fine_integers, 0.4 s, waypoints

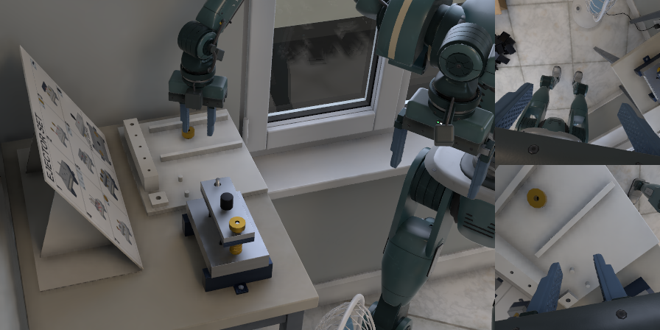R 202 -578 115, 1 1 -100, -35 93 1, 41. L 385 -34 389, 0 0 -100, 0 -100 0, 110. Base. Camera 1318 185 1171, -66 -38 -65, -53 85 4
20164,-57789,11506,-5645,30785,136,4132,38513,-3447,38893,31407,9,0,11000,0,0,0

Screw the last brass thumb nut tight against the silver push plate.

14065,-64354,7724,-15414,27184,24,4132,38555,-3463,38905,31414,8,3,11000,1,0,0
